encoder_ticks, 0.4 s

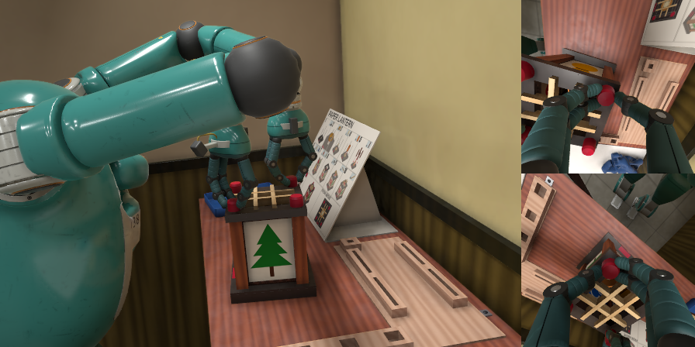R joints 106 49 -75 121 103 -86 -29, 338 -51 208, -1 1 -100, -56 83 1, 15, tips 0 -15 145, 12 17 146, -12 16 146. L joints 119 42 -97 89 -67 76 67, 483 41 207, 0 0 -100, 100 1 0, 15, tips 0 16 144, 12 -16 146, -12 -17 146. Torso joints 469. Base. Camera 193 -922 506, 22 94 -27, 97 -25 -9
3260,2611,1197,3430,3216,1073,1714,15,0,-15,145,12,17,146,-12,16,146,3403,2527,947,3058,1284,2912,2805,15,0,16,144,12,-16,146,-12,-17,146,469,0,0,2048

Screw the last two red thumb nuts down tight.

3298,2620,1151,3434,3237,1111,2345,0,0,11,130,12,-5,136,-12,-4,137,3357,2525,1013,3051,1240,2956,2182,0,0,-10,131,12,4,137,-12,5,136,470,0,0,2048
